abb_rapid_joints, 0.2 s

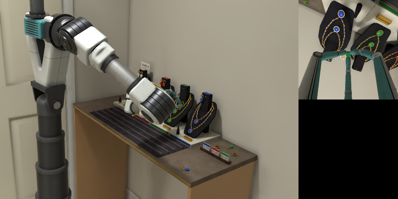R joints 26 59 -74 123 -31 -66 16, 573 -236 159, 92 -6 -39, 12 98 12, 12, tips 0 -12 199, 11 7 199, -11 7 199. Torso joints 497. Base. Camera -651 -1277 722, 66 68 -32, 72 -69 4
MoveAbsJ [25.6,59.4,-74.1,122.9,-31.1,-65.8,15.7], vmax, fine, tool0;
g_MoveTo 12.4;
Set_thumb [0.0,-12.1,199.1];
Set_index [10.9,6.6,199.1];
Set_middle [-11.3,6.5,199.3];
Set_torso [496.6];
Set_base [0.0,0.0,0.0];

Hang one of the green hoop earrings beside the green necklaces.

MoveAbsJ [30.4,51.1,-80.3,115.2,-43.1,-70.2,3.0], vmax, fine, tool0;
g_MoveTo 0.0;
Set_thumb [0.0,-6.0,197.2];
Set_index [2.6,2.0,196.0];
Set_middle [-2.6,2.1,196.3];
Set_torso [495.6];
